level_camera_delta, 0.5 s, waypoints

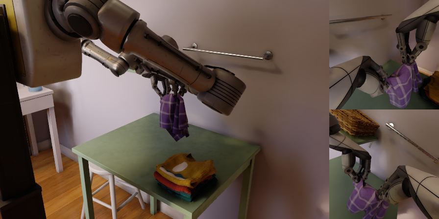R 52 357 1113, -2 100 6, 61 -3 79, 0, tips 18 46 135, 26 57 137, 6 56 135, -11 51 131. L -6 404 1188, 21 90 -39, -92 5 -39, 0, tips 19 -50 131, 28 -63 136, 6 -60 135, -11 -54 131. Base. Camera 662, 0 36 93, 100 0 0

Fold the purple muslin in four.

R511483511501486500500t504531485i495480491m500492496r500501500 L504498498486479493500t502480491i495518492m500509496r500500500 B500500500
